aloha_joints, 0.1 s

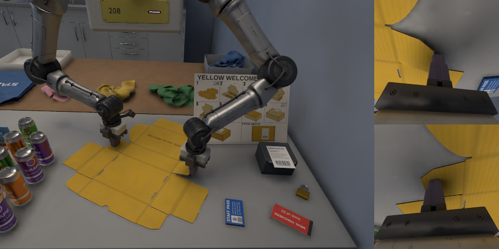R joints -16 27 -53 113 2 -82 90, 137 -118 15, 0 -1 -100, 55 84 -1, 0. L joints 39 40 -94 102 40 -66 42, 330 182 33, 1 1 -100, 54 84 2, 0. Torso joints 543. Base. Camera 907 42 664, -80 14 -59, 14 99 6
[0.684, 0.694, -1.646, 1.773, 0.696, -1.158, 0.736, 0.00, -0.282, 0.475, -0.923, 1.973, 0.042, -1.435, 1.577, 0.00, 0.543, 0.000, 0.000, 0.000]

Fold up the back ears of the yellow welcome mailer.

[0.692, 0.697, -1.637, 1.858, 0.700, -1.218, 0.776, 0.00, -0.282, 0.474, -0.923, 1.958, 0.038, -1.417, 1.578, 0.00, 0.542, 0.000, 0.000, 0.000]
